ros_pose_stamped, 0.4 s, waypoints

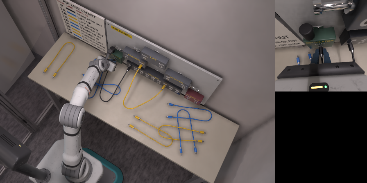R 684 165 979, 65 1 -76, 2 -100 0, 13. Base. Camera 12 -357 2536, 35 17 -92, 53 -85 4
pose: {position: {x: 0.6835, y: 0.1651, z: 0.9787}, orientation: {x: -0.939, y: -0.008, z: -0.344, w: 0.002}}
gripper: {position: 0.0135}
base: {forward: 0.0000, left: 0.0000, turn_left: 0.000}

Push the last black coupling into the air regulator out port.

pose: {position: {x: 0.6945, y: 0.1660, z: 0.9779}, orientation: {x: -0.937, y: -0.008, z: -0.349, w: 0.003}}
gripper: {position: 0.0005}
base: {forward: 0.0006, left: -0.0001, turn_left: -0.001}
